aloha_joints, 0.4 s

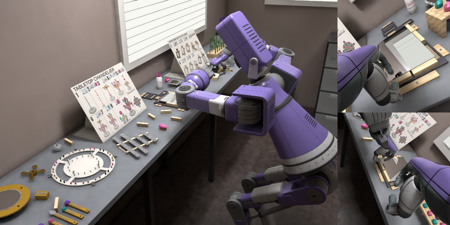R joints 147 85 -92 110 110 -72 -19, 471 -320 153, 0 0 -100, 70 71 0, 11, tips 17 28 106, 18 66 108, 6 44 74, -10 41 66. L joints 122 -2 -86 86 48 -92 93, 556 -146 39, 0 -6 -100, -99 -11 1, 11, tips 17 -29 106, 18 -65 108, 7 -44 74, -10 -40 66. Torso joints 254. Base. Camera -290 1344 827, 50 -74 -45, -84 -54 -3
[2.130, -0.029, -1.504, 1.497, 0.839, -1.610, 1.615, 0.11, 0.017, -0.029, 0.106, 0.018, -0.065, 0.108, 0.007, -0.044, 0.074, -0.010, -0.040, 0.066, 2.574, 1.484, -1.605, 1.922, 1.925, -1.252, -0.334, 0.12, 0.017, 0.028, 0.106, 0.018, 0.066, 0.108, 0.006, 0.044, 0.074, -0.010, 0.041, 0.066, 0.254, 0.000, 0.000, 0.000]

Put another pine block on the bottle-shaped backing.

[2.161, -0.032, -1.500, 1.521, 0.871, -1.668, 1.575, 0.12, 0.017, -0.029, 0.106, 0.018, -0.065, 0.108, 0.007, -0.044, 0.074, -0.010, -0.040, 0.066, 2.574, 1.484, -1.605, 1.923, 1.925, -1.252, -0.334, 0.12, 0.017, 0.028, 0.106, 0.018, 0.066, 0.108, 0.006, 0.044, 0.074, -0.010, 0.041, 0.066, 0.254, 0.000, 0.000, 0.000]
